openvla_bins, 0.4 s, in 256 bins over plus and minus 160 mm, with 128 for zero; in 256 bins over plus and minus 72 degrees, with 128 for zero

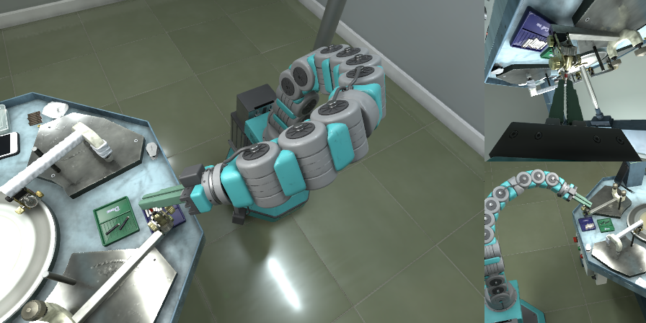R -175 74 504, -91 23 36, -18 56 -81, 4. Camera 1354, 5 -52 -85

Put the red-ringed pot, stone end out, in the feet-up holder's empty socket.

131 133 130 128 128 129 0
